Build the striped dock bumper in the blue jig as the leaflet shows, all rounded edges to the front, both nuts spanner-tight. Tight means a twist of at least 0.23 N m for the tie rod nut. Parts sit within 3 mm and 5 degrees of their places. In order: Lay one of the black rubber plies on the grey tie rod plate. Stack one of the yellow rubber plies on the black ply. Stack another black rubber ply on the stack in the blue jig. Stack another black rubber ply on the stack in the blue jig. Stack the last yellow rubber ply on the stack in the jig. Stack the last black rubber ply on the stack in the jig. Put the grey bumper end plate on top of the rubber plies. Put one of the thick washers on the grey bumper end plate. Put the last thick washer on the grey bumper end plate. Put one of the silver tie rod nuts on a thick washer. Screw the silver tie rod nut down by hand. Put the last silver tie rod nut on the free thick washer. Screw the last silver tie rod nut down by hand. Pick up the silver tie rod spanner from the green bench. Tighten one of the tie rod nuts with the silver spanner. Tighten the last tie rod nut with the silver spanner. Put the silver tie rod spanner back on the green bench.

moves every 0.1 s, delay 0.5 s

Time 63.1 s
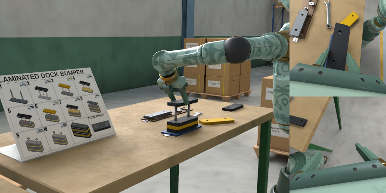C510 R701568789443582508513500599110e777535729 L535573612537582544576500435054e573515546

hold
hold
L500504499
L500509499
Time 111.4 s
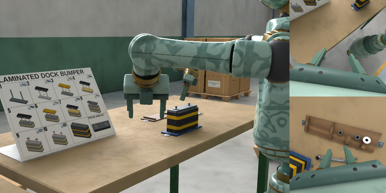C510 R543584692469595490520517597036e631514698 L500558488501582557600500499072e569516438

hold
hold
R500499500
hold
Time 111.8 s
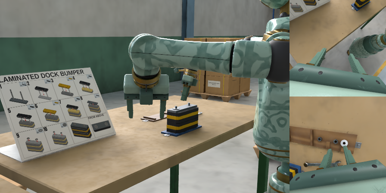C510 R547588711475596492533516593036e629516698 L500558488501582557600500499072e569516438

R500501500
R498505501
R495511501
R493518502
R493519502
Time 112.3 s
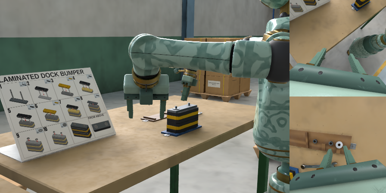C510 R548588714476597493535515592036e628516698 L500558488501582557600500499072e569516438

R495515501
R498509501
R500506500501500501500
R500503500
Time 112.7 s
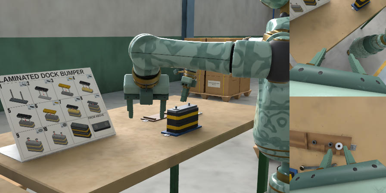C510 R547591715476597493535515592036e626518697 L500558488501582557600500499072e569516438

R500502500
hold
hold
hold
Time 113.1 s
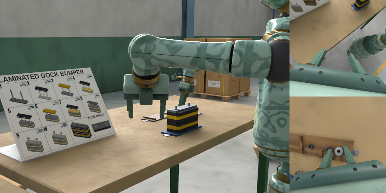C510 R544598715476597493535515592036e622521696 L500558488501582557600500499072e569516438

R501499500500500500464
hold
hold
hold
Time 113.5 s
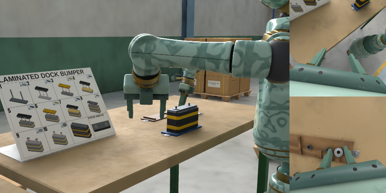C510 R544599715476597494535515593036e622522696 L500558488501582557600500499072e569516438

R500496500
R500490500
R500484492500498501500
R500480478500495503500
R499480464500491504500
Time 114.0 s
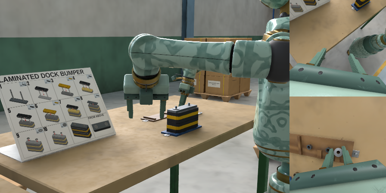C510 R544599715476597494535515593026e622522696 L500558488501582557600500499072e569516438

R498481453500488505500
R498484447500486506500e514491503
R499485445500486507500e510492502
R499485444500485507500
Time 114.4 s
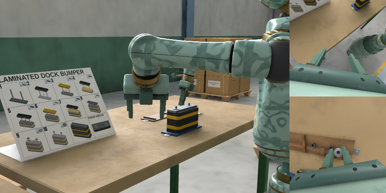C510 R544594713475597493533515593026e624520696 L500558488501582557600500499072e569516438

R499485444500486507500
R498485444501486508500
R498485445501486508500
R498484444502486508500
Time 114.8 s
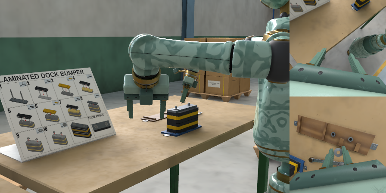C510 R544586693468594490514515598026e631516698 L500558488501582557600500499072e569516438

R498485445502487508500
R499485445502487508500e484495497
R499485445502487508500e480494496
R499485448503487508500
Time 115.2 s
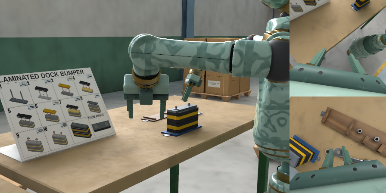C510 R543580669461591484492514599026e633514699 L500558488501582557600500499072e569516438

R499487451503488508500
R499493461502491506500
R500502477501495504500
R500505489500497502500
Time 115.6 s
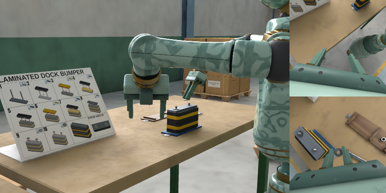C510 R543574646454586479472508596026e628513698 L500558488501582557600500499072e569516438

hold
hold
hold
hold
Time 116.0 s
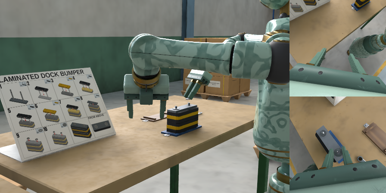C510 R543570627449582476458501591026e618512695 L500558488501582557600500499072e569517438

hold
R500500501
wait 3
R500501500
R500503499
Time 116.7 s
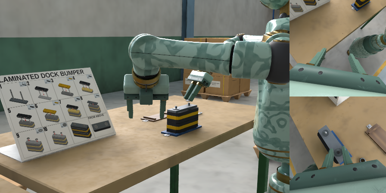C510 R543571625448582474456500590026e617513694 L500558488501582557600500499072e569517438

R500503499501501500500
R500502500
R501502500
R501503500
R501504500
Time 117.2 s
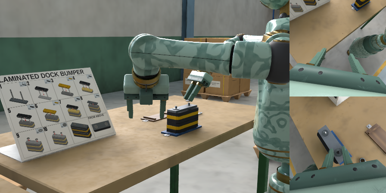C510 R543571626448582474456500590026e617513694 L500558488501582557600500499072e569517438

R500505500
R500505500
R500505500
R501504500
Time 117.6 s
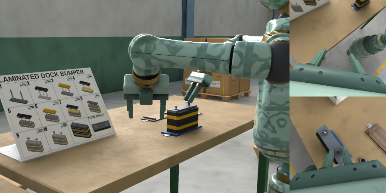C510 R542573625448582476457500590026e616514694 L500558488501582557600500499072e569517438

hold
hold
hold
R500499500500500500516
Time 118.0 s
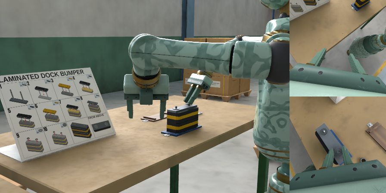C510 R542575625448582476457500590026e616515694 L500558488501582557600500499072e569517438

hold
hold
hold
R500497500
R500492500
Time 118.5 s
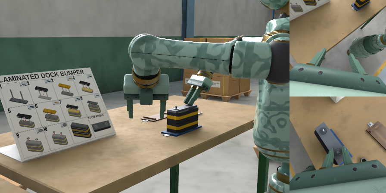C510 R543576625448582476457500590026e616516694 L500558488501582557600500499072e569517438

R500487505499502498500e503489501
R498483515497507495500e505485501
R495489528496513491497
R493502540494519486500
